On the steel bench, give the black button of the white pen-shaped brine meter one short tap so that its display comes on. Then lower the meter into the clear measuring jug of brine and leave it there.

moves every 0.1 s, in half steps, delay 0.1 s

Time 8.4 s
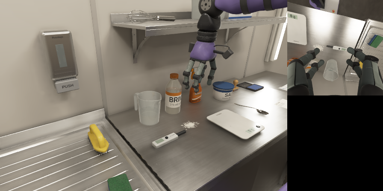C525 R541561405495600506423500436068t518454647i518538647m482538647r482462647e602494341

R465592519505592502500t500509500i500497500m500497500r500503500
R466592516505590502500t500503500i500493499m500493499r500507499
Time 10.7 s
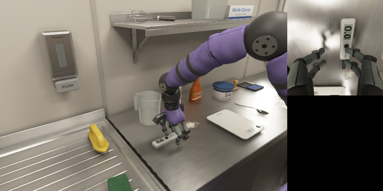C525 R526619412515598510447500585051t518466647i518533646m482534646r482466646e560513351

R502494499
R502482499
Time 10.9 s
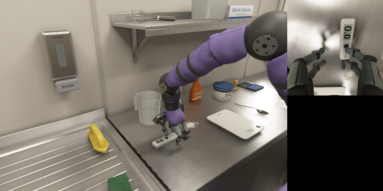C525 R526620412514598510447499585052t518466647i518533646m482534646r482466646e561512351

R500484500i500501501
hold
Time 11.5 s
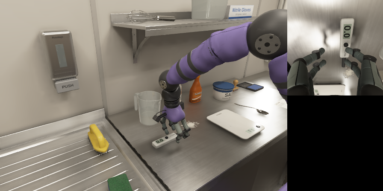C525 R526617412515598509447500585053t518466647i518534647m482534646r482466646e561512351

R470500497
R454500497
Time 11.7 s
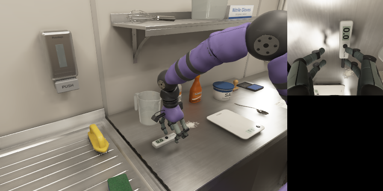C525 R523617412515598509447500585052t518466647i518534647m482534646r482466646e560513351

R445504497
R444512498
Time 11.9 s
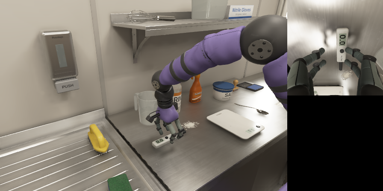C525 R519617411515598509447500585052t518466647i518534647m482534646r482466646e558514351

R450520497t500503500i500497500m500498500r500502500
R463528497t500504500i500494499m500495500r500505500
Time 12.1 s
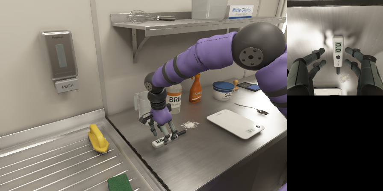C525 R512619411515598509447500585052t518466647i518534647m482534646r482466646e554517351

R479532499t500510498i500485497m500486498r500514498
R491528500t500504500i500496500m500497500r500503500
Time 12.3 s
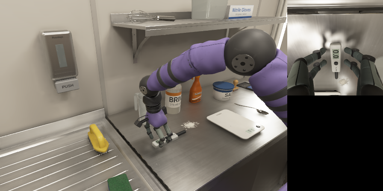C525 R509622410515598509447500585045t518469647i518530646m482531646r482469646e551521352

R498518501t500506501i500496501m500496501r500504501
R502508499t500503501i500497501m500497501r500503501
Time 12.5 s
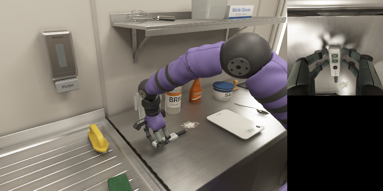C525 R508625411515598509447500585035t518474646i518525646m482526646r482474646e549523353

Rt500505500
Rt500502500i500499500m500495500r500505500
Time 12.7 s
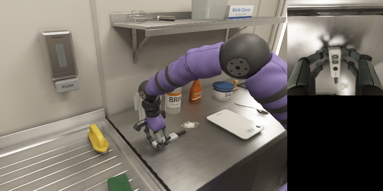C525 R508626410515598509447500585032t518476647i518524647m482524647r482476647e549523353

Rt500509497i500488496m500488496r500512496
Rt500518493i500475490m500476490r500524490
Rt500523490i500467485m500468485r500531485
R501498502
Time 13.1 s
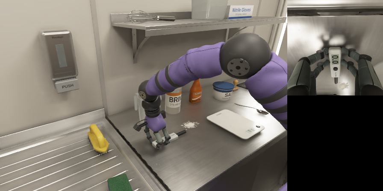C525 R508626410515598509447500585029t518478646i518522646m482522646r482478646e549523353

R501484502
R501466502499502503500
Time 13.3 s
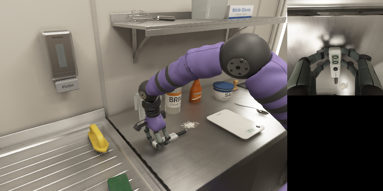C525 R508626410515598509447500585028t518478646i518522646m482522646r482478646e549523353

R501444502497506508500
R503424505493510514500
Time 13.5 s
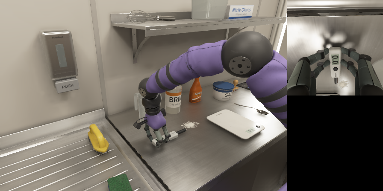C525 R508622411514599509447500585028t518478646i518522646m482522646r482478646e551521352

R504416509485518525500
R506416513481524535500
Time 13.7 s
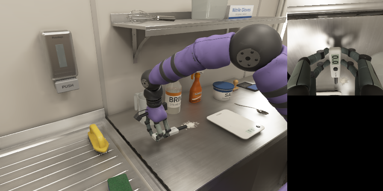C525 R508614411509599506450499587028t518478646i518522646m482522646r482478646e555517353

R508422516483526539500
R507430514485528543500
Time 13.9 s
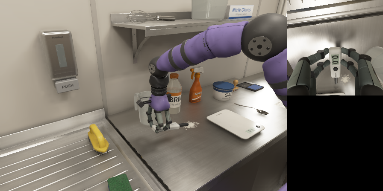C525 R509603413492600497461500592028t518478646i518522646m482522646r482478646e566510356

R507434514487530544500
R508436516487528544500
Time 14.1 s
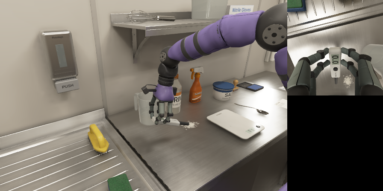C525 R509595414475597493472500596028t518478646i518522646m482522646r482478646e574506356

R508438516490528544500
R507438519494528545500
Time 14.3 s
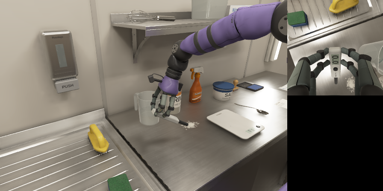C525 R509590415463593492480500598028t518478646i518522646m482522646r482478646e578504356

R508438521497528546500
R508440523499528545500
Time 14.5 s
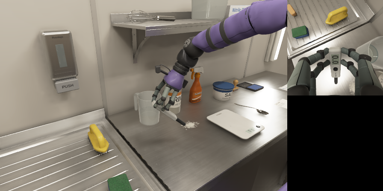C525 R509582418447584495491500600028t518478646i518522646m482522646r482478646e585501355

R507442525502528546500
R507442525504528547500
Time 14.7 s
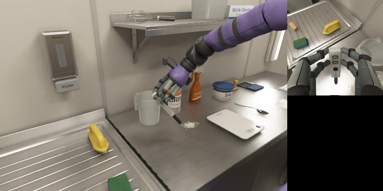C525 R510575420433574501502500600028t518478646i518522646m482522646r482478646e591498353

R507444530508528545500
R506448532510530544500
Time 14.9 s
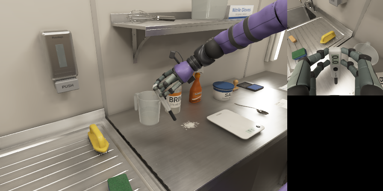C525 R510569423421560510513500599028t518478646i518522646m482522646r482478646e596497351

R505452535510530544500
R508452540513528542500
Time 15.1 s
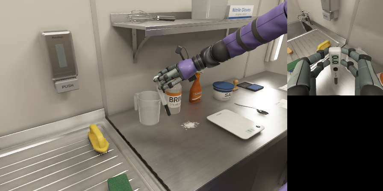C525 R511561428413542524527500596028t518478646i518522646m482522646r482478646e600495348

R509456553518528542500
R510460564519528540500
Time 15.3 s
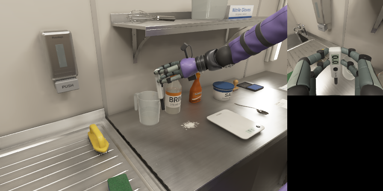C525 R511557432410530533534500594028t518478646i518522646m482522646r482478646e600495348

R511474570514522531500
R510486568510516522500
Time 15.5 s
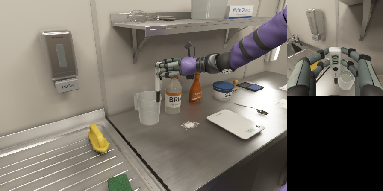C525 R512552439411514544544500590028t518478646i518522646m482522646r482478646e598496350

R509498556508510512500
R506504537
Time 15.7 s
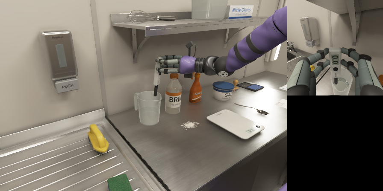C525 R513550447413505549550500587028t518478646i518522646m482522646r482478646e594498355

R504502518
hold
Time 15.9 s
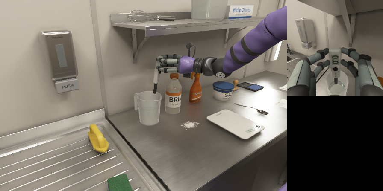C525 R514551452414503551551500586028t518478646i518522646m482522646r482478646e592499358

R500498500501500502500
hold
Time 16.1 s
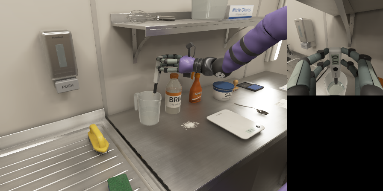C525 R514551453414503551551500586028t518478646i518522646m482522646r482478646e592499358

hold
R496514502496500497500
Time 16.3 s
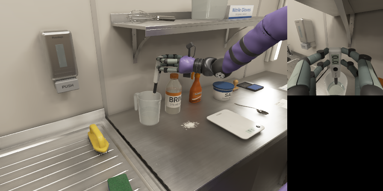C525 R514551453414502551551500586028t518478646i518522646m482522646r482478646e592500358

R489528505494500492500
R479538512491500485500
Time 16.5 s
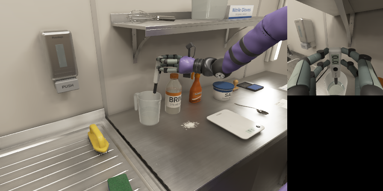C525 R514552453414503551551500586028t518478646i518522646m482522646r482478646e591500359

R472540515487500477500
R467542520483500473500
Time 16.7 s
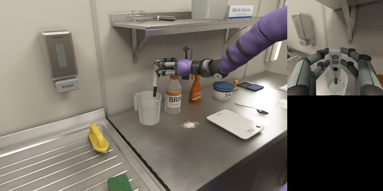C525 R511558454415512551551500586028t518478646i518522646m482522646r482478646e589501360

R464544521483500473500
R465548523483500473500
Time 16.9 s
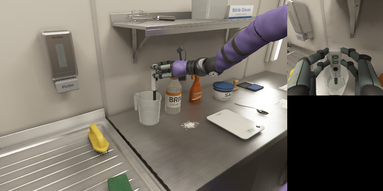C525 R508562456416522549551500586028t518478646i518522646m482522646r482478646e588502361

R465552523482500471500e479520530
R465556523485500472500
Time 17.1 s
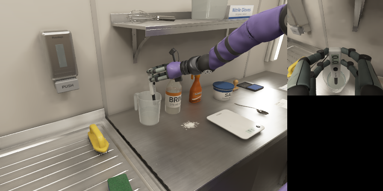C525 R503569459420537547551501586028t518478646i518522646m482522646r482478646e583505366

R468560522485502474500
R472562515487502477500
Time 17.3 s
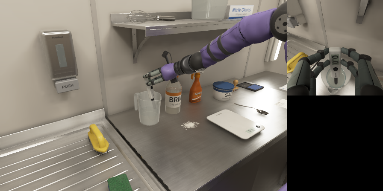C525 R500574461423545545551500586028t518478646i518522646m482522646r482478646e582506367

R477560513490500483500
R486552509493500490500
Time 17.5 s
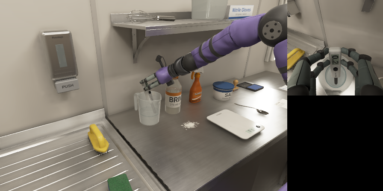C525 R496583463429556543551500586028t518478646i518522646m482522646r482478646e575512372

R494540505495500494500
R498526501
